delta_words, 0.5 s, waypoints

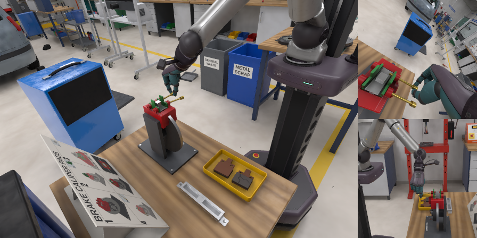R -64 399 701, 0 100 0, -64 0 77, 1, tips 15 35 124, 16 57 125, 7 44 64, -10 41 57, -22 41 52. Base. Camera 1450, -6 61 79, 100 10 0

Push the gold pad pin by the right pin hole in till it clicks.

R left 8 up 1 near 8 tipaway 0 open 5t500497500i500503500m500500501r500500501l500500500 B499500500
